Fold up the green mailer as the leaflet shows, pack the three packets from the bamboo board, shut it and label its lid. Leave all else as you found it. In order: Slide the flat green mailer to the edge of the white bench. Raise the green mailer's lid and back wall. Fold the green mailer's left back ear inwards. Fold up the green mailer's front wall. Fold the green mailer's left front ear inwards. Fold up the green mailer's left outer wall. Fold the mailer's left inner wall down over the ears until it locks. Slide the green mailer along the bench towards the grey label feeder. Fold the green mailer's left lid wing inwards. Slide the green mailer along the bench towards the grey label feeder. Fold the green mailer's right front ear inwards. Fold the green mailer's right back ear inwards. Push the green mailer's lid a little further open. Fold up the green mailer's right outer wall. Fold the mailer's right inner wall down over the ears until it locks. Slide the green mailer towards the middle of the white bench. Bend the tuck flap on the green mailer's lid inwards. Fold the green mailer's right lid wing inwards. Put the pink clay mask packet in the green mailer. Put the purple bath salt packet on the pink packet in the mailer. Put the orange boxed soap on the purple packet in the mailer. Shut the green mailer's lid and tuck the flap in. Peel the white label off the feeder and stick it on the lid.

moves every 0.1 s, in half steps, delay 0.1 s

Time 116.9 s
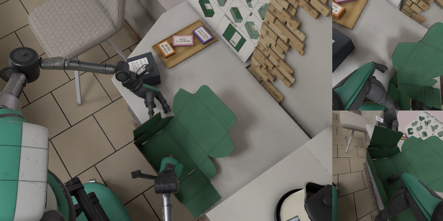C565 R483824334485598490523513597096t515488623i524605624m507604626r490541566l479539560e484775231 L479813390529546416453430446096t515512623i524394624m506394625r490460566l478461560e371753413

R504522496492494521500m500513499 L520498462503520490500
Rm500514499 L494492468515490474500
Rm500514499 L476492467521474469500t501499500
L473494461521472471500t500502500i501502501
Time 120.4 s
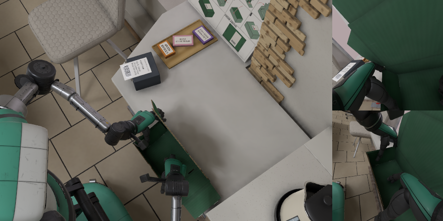C565 R484824333476597493517512598096t516487623i524605624m507606625r490541566l479539560e484774230 L474819379529595505447521417096t515518619i523404627m506394625r490460566l478461560e378764408

Rt497502500 L487480495539496491500i503491497
Rt497502500 L486476487537510492500t491497501i502490497
R498524500489498505500t497503500 L491480489528512495500t491498500i501490496e508492501
Rt497504500 L498490496514508498500t490498499i502490496
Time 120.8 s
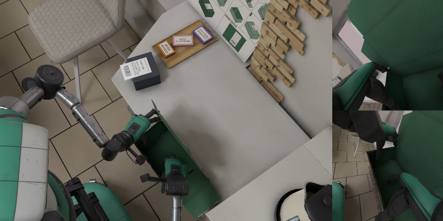C565 R484824334476597492517512598096t515489623i524605624m507606625r490541566l479539560e484774231 L471815377534590528452542423096t517516620i524400626m506394625r490460566l478461560e384767405

R498524500m497515498 Li502490496
Rt498502501 Lt490499499i503489496
Rm497514498 Li503488495
Rm497514498
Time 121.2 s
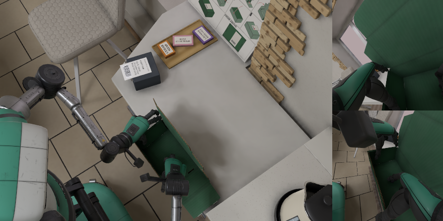C565 R484824334476597492517512598096t515491623i524605624m507608625r490541566l479539560e484774231 L471814377535588533451547426096t515514621i523398625m506394625r490460566l478461560e385766405

Rt498502500m497513498 Li503489495
Li504488495
Rm497512498
Rm496512498 Li504488495
Li504488495
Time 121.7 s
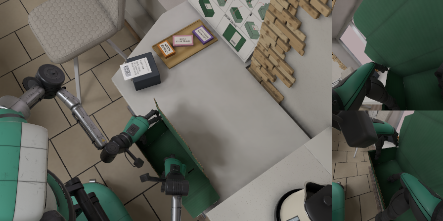C565 R484824334476597493517512598096t516492623i524605624m507608625r490541566l479539560e484774231 L471814377535588532451546426096t514514621i523396625m506394625r490460566l478461560e385766405

Rm496511498 Lt492501499
Rt498501500m496511499
Rm497510499
Lt492501498i504489495
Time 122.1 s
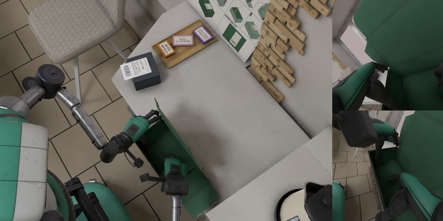C565 R484824334476597493517512598096t516492623i524605624m506608625r490541566l479539560e484774231 L471814377535588532451546426096t514514622i524395624m506394625r490460566l478461560e385766405

Rm497510499
Rm497509499 Lt493501498i503489495
Rt497501500 Li503489495
hold
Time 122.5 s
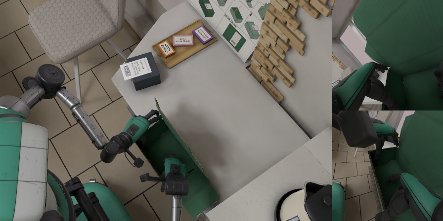C565 R484824334476597493517512598096t516492623i524605624m506608625r490541566l479539560e484774231 L471814377535588532451546426096t514514621i524394624m506394625r490460566l478461560e385766405

Rm497508500
hold
hold
Rm497507500
Lt494500499
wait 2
Rm497507500 Li502490495
Rm497506500
hold
Rt497501500
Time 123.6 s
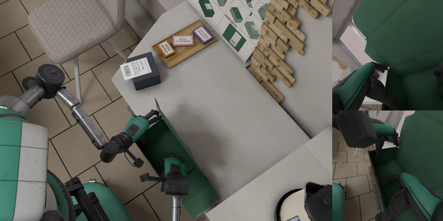C565 R484824334476597493517512598096t516491623i524605624m506608625r490541566l479539560e484774231 L471814377534588532450546427096t514514621i524394624m506394625r490460566l478461560e385766405

L500498504502500498500
Rm497505500 L499498506502494498500t494500499
Rm497505501 L497498508502488500500
L497498508502486500500t495500499
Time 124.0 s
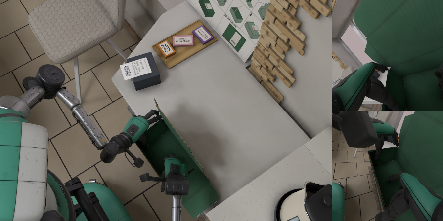C565 R484824334476597493517512598096t516491623i524605624m506608625r490541566l479539560e484774231 L470814377534588533452547425096t515515620i524394624m506394625r490460566l478461560e385767405

L497500506502486500500
Rm497505501 L497502506502488500500i501494497
L497502506500490502500i500496498
Rm497504501 L496504504500494502500i499500500
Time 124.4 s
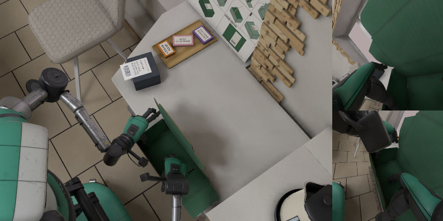C565 R484824334476597492516512598096t514491623i524605624m506608625r490541566l479539560e484774231 L470813378531588537461547421096t515515620i525388622m506394625r490460566l478461560e387769402

L498506502t495500500i499504502
Rt501497500 Li499505502
Rt502496500m497503500
hold
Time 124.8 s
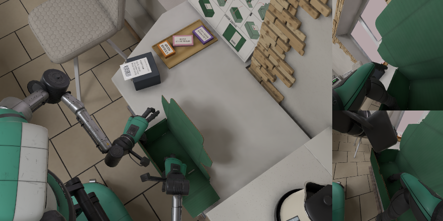C565 R484824334476597492516512598096t513491623i524605624m506608625r490541566l479539560e484774231 L469813378529588538464547419096t515515620i524392623m506394625r490460566l478461560e388770402

hold
Rm497502501
hold
hold
hold
Rm497501502
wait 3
Rm497500501 Lt495499499
hold
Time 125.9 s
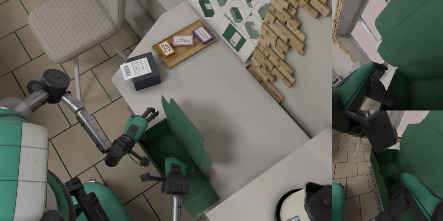C565 R484824334476597492516512598096t515488623i524605624m506607625r490541566l479539560e484774231 L469813378529588538464547419096t515516620i524394624m506394625r490460566l478461560e388770402

Lt496499500
Rm497500502
hold
hold
Lt495500500
Rm497499502
hold
hold
hold
Rm498499502
hold
hold
hold
hold
Rm497498502
hold
hold
hold
hold
hold
hold
hold
Rm498498502
hold
hold
hold
hold
Rm498497502
hold
hold
hold
Rm497497502
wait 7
L509502493509524511500t498491503i500509501m501506500
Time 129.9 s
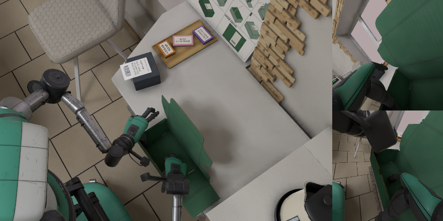C565 R484824335476597492516512598096t515488623i524605624m506607625r490541566l479539560e484774231 L469813378529588538464547419096t516516620i524394624m506394625r490460566l478461560e388770402

L518498484517544522500t499484504i500514501m501512500e502468520
L518498480513554525500t499482504i500514501m500513501e493458527
L514504480501556526500i500505500m500506500e475456531
L509512487487556528500i500503500m500505500e457456533
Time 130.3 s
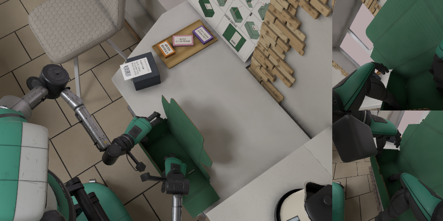C565 R484824335476597492516512598096t515488623i524605624m506607625r490541566l479539560e484775231 L472812375528588538440547435084t518505625i524407625m507405625r490460566l478461560e388764405

L505520491477550531500t496499499i500501500m500501500e455454531
L506522499470532540500t496496500i500506500m500507500r500500499l500500499e480458522
Rm498496502 L509520505466516550500t496486500i499511500m500512499r500500497l501500497e511464511
L507510505464506556500t496480499i499513500m500514498e529468503
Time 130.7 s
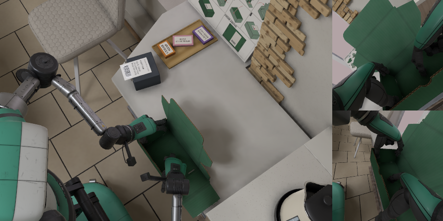C565 R484824335476597492516512598096t515488623i524605624m506607625r490541566l479539560e484774231 L473816372516597517414522455069t520494625i524411625m506410625r490460566l478461560e382755410

L505496506462502557500t494505499i500496500m500496500r500500501l500500501
L500488502462500557500t496513499m499492501l500500502
L494486499464502556500t499507500i501498500m498499502
L492488497472514554500t500503499i500499499m498498501r500500501
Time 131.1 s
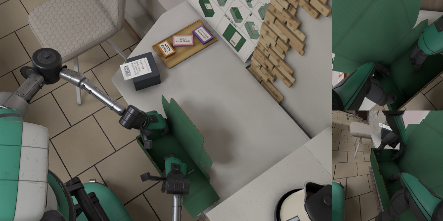C565 R484824335476597492516512598096t515488623i524605624m507607625r490541566l479539560e484774231 L472815371475597491413474458062t515491625i523414626m508413625r490460565l479461559e390750410

L488490497479530547500i500499500
L488496501489546529500t500502500m498501500
L489500507495558513500i500499500m498502500
L489502509498564504500m498503500e506490499
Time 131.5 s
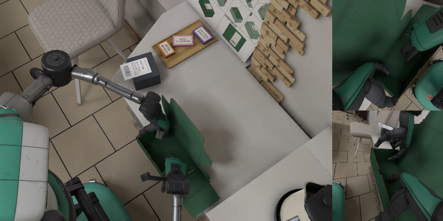C565 R484824335476597492516512598096t515488623i524605624m507606625r490541566l479539560e484775231 L469812370444582487420443481067t515493624i524412625m507409626r490460566l479461560e398749406

L491504511500564500500t500497500i500502500m499503500
L491506509497558492500t500491500i500507500m500509500
Rm497497503 L493506507492548485500t500489500i500512500m500512500
L493506507487540477500t500490500i500511500m500512500
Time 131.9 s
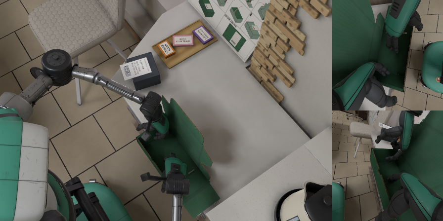C565 R484824335476597492516512598096t515488623i524605624m507606625r490541566l479539560e484774231 L467813373445583512419444519063t515491625i524415625m506411626r490460566l479461560e398748407

L495508509485536474500t500498500i500505500m500511500
L495510509483536474500t500498500i500502500m500501499
L497510506483534474500t500498499i500501500m500502499
L497512506483534474500t501495499i500503500m500502499r500500498l500500498
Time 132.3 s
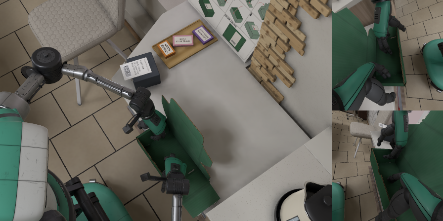C565 R484824335476597492516512598096t515488623i524605624m506606626r490541566l479539560e484774231 L467814374466592517420462547045t515483625i524425625m507420626r490460566l479461560e388750411

L497514506483534474500
Rm498497501 L499512506483530476500r500500497l500500498
L498510504484524480500t500499500r500499498
L500510502482516482500t500496500i500504500m500504500
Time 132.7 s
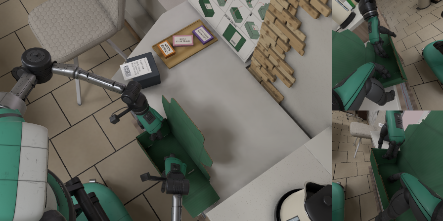C565 R484824335476597493516512598096t515488623i524605624m506606626r490541566l479539560e484774231 L467816375487599511429483569039t516478624i524427625m507422625r490460564l478461558e379752412

L502510502482512486500t500496500e478506503
L502508502483510488500t500496500i500505500m500504500l501500499
L502508500483510488500t500496499i500505499m500503499
L502508500482510486500t500496499i500505499m500503499
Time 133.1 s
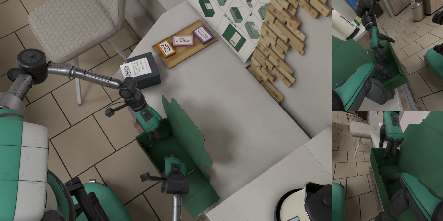C565 R484824335476597492516512598096t515488623i524605624m506607625r490541566l479539560e484775231 L468817374500600499436500577032t516475624i524430626m507426625r490459562l479461557e374754412

Rt500500499 L502508500482510486500m500503500
Rt500501499 L502506500484510488500
Rt500502500 L500506502484508488500t500498500i499503499m500502500
Rt500504501 L497504506487506491500i499503500
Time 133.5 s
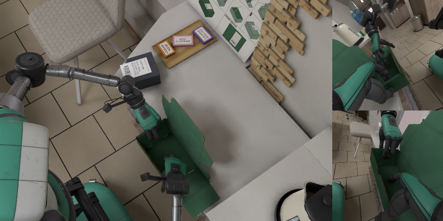C565 R484824335476597492516512598096t516488622i524605624m506607625r490541566l479539560e484775231 L468818374509599487443516580025t516471623i524433625m507429624r490459562l479461557e371758412

Rt500504501 L495504513491502495500t500497500i500504500m500502500
Rt500504501 Lt500496500m500502500r500500499
Rm498496503 L499502506t500495499i499508498m500503499
Lt500494498i499509498m500504499l500499499
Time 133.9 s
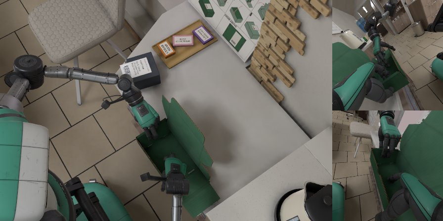C565 R484824335476597492516512598096t516492623i524605624m506607625r490541566l479539560e484775231 L468818375514597480446524580022t516468623i524433626m506431624r490459562l479461556e369760411

Lt500493498i499510498m500505499
Lt500493498r499500499
Lt501492498i499509498m499504499l500500499
R502500502500500500500t499501500 L502500502t501491498i499509498r500499499
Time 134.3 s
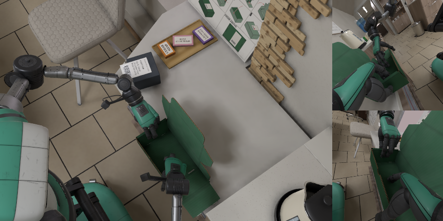C565 R484824335476597493516512598096t516492623i524605624m506607625r490541566l479539560e484775231 L467819375514597480446524580014t516464622i524436625m507435624r490459561l479460556e369760411

Lt501490497i499510497m500505499r500499499l500500499
Lt501489497i498511497m500506499r500499499
R498502500m500501498 Lt501487496i498512497r500500499l500500499
Rm501502498 Lt501486495i498513496m500506498r500500499
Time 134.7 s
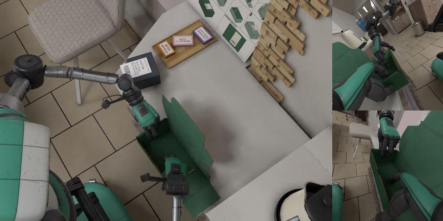C565 R484824335476597494516510598096t516493623i524605624m505604627r490541566l479539560e484775230 L468818375513597480445524580012t516464622i524437626m506436624r490458560l478460555e369760411

L500502500t501484494i498514495m500508497r500500499
Lt502482493i498514495l501499499
Rm501501499
Lt502480492i498515495m499509497r500499499
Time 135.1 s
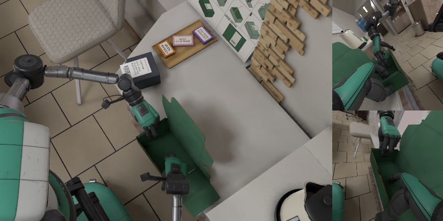C565 R484824335476597493516511598096t516493623i524605624m506605625r490541566l479539560e484775231 L468818375514597480445524580011t516464623i524438626m507437624r490458559l479459553e369760411

R500510496494500503500m501501500
R497522490487498506500 L500502500500502500500t502478491i497516494m499510496r500499498l500500499
R497526488485498506500 L500504500t502477490
Rm499499502 Lt503476490i497517494l500500499
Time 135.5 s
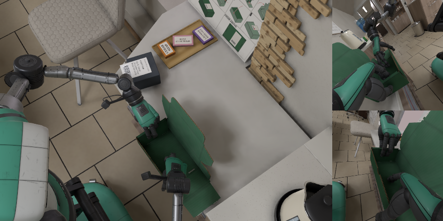C565 R484824334475596490516514598096t516493623i524605624m508608623r490541566l479539560e484775232 L467818375514597480446524581011t516464623i523438626m506438624r490457558l479459553e369760411

Lt503475489m500511496
Rm498497503 Lt503474488i498518493m500511495
Rm497496504
hold
Rt500500501
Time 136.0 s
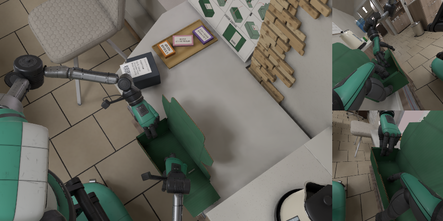C565 R484824334475596491516514598096t516493623i524605624m508608624r490541566l479539560e484775232 L467818375514597480446524581011t516464623i524438626m507438624r490457557l478459552e370760411

Rm497496503
Rm496496503 L502502500
R495528493m496495504 L502494500
Rt500501500 L500488500
Rt499500499 L502480500
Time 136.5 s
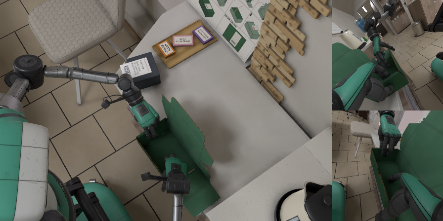C565 R484824334475596491516513598096t516492624i524605624m507607625r490541566l479539560e484775232 L467818375513597480446524581010t516464623i524438626m507438624r490457557l478459552e370760411

Rm496496503 L504476500t504472487i497519493m499512495r499499499l500499499
L504478502
hold
Rt500499500
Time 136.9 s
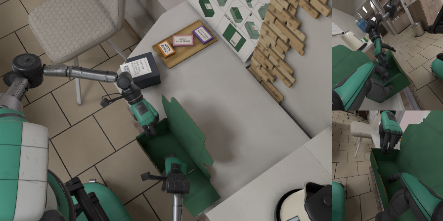C565 R484824335475597491516513598096t515492623i524605624m506606626r490541566l479539560e484775232 L467815375514597480446524581006t516463623i523442625m506441623r489457556l478458551e369759411

Rt500497500
Rt500497500
Rm496496502
R497528490t500501500
Rt500502500
Rt500502500m496497501 Lt503471486i498514494m500508496
R497528490487500506500t500502500
L502506500
L502516498
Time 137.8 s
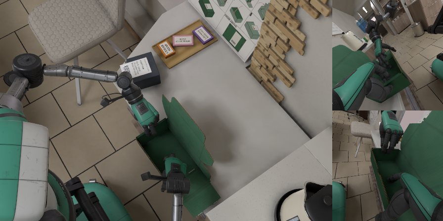C565 R484824334475596491515513598096t516491623i524605624m506606625r490541566l479539560e484775232 L467815375514597480446524581006t516463623i524442625m507441623r489457556l478458551e369759411

L500524498
L500532498t503473487i497515494
Rm498496503 L500540498
L500546498i496517494m499510496
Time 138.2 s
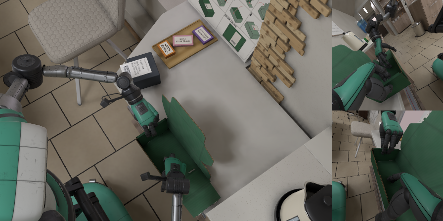C565 R484824334475596491515513598096t516491623i524605624m505607624r490541566l479539560e484775232 L468816375515597480446525580006t516462623i525441625m507441623r489457556l478458551e369759411

Rm498495503 L500554498
Rt499500501 L500558498
Rt499498500 L500550498
Rt499498500 L500542498
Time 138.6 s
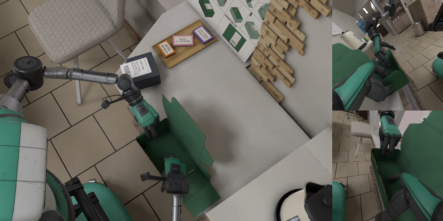C565 R484824334475596491516513598096t516490623i524605624m506608625r490541566l479539560e484775232 L468819375515597479446525580008t516462622i523439626m507438624r489457556l478458551e370761410

Rm498494503
hold
Rm499494503
Rt500501500
Rt500502500
hold
Rt500503500m498494503
hold
Rt499501500m498493503 L500532498
L500536498
L500538498
L500540498
